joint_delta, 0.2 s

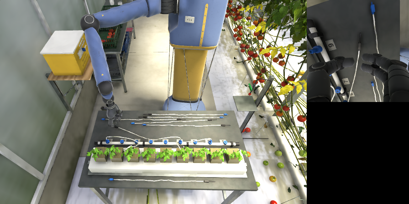R joints 94 55 -126 88 -56 3 -46, 760 -527 874, 2 2 -100, -98 18 -2, 17, tips 0 -20 159, 15 19 160, -15 19 160. Torso joints 857. Base. Camera 1507 -83 2056, -63 -13 -77, -15 99 -4

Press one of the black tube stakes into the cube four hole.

R460496528472495489474501t500500500i500499500m500500500 T501 B500500500
